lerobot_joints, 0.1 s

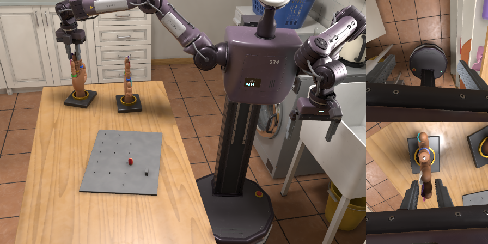R joints 13 136 -102 61 -16 75 -105, -43 -785 1111, 0 3 -100, 16 99 3, 29. L joints 143 -1 -135 68 -77 64 143, 538 61 1184, 0 0 -100, 0 -100 0, 110. Torso joints 705. Base. Camera 1379 -353 1829, -81 3 -59, 0 100 6
{"right_j1.pos": 12.5, "right_j2.pos": 136.3, "right_j3.pos": -102.2, "right_j4.pos": 61.1, "right_j5.pos": -15.9, "right_j6.pos": 75.2, "right_j7.pos": -104.8, "right_grip.pos": 26, "left_j1.pos": 142.8, "left_j2.pos": -0.6, "left_j3.pos": -134.6, "left_j4.pos": 67.6, "left_j5.pos": -77.2, "left_j6.pos": 64.2, "left_j7.pos": 143.2, "left_grip.pos": 100, "t1.pos": 704.6, "forward.pos": 0.0, "left.pos": 0.0, "turn_left.pos": 0.0}

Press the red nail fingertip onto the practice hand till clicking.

{"right_j1.pos": 12.1, "right_j2.pos": 136.6, "right_j3.pos": -102.1, "right_j4.pos": 60.7, "right_j5.pos": -15.8, "right_j6.pos": 76.1, "right_j7.pos": -104.7, "right_grip.pos": 26, "left_j1.pos": 142.8, "left_j2.pos": -0.6, "left_j3.pos": -134.6, "left_j4.pos": 67.6, "left_j5.pos": -77.2, "left_j6.pos": 64.2, "left_j7.pos": 143.2, "left_grip.pos": 100, "t1.pos": 704.7, "forward.pos": -0.1, "left.pos": 0.0, "turn_left.pos": 0.0}
